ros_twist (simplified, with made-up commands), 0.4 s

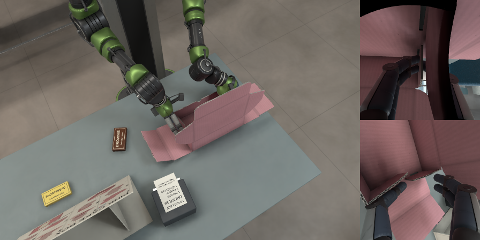R 530 -136 74, 65 13 -74, 75 -25 61, 56, tips 0 -37 146, 12 36 146, -12 36 147. L 578 110 36, 72 -2 -69, 8 100 5, 0, tips 0 7 144, 12 -7 146, -12 -7 146. Base. Camera 944 -358 1004, -42 23 -87, 55 83 -4

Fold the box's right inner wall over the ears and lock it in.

right_twist: {linear: {x: -0.020, y: -0.111, z: 0.024}, angular: {x: -0.01, y: -0.02, z: -0.01}}
right_gripper: {position: 0.056}
right_thumb: {thumb_x: 0.000, thumb_y: 0.000, thumb_z: 0.000}
right_index: {index_x: 0.000, index_y: 0.000, index_z: 0.000}
right_middle: {middle_x: 0.000, middle_y: 0.000, middle_z: 0.000}
left_twist: {linear: {x: 0.000, y: 0.000, z: 0.000}, angular: {x: 0.00, y: 0.00, z: 0.00}}
left_gripper: {position: 0.000}
left_thumb: {thumb_x: 0.000, thumb_y: 0.000, thumb_z: 0.000}
left_index: {index_x: 0.000, index_y: 0.000, index_z: 0.000}
left_middle: {middle_x: 0.000, middle_y: 0.000, middle_z: 0.000}
cmd_vel: {linear: {x: 0.000, y: 0.000}, angular: {z: 0.000}}
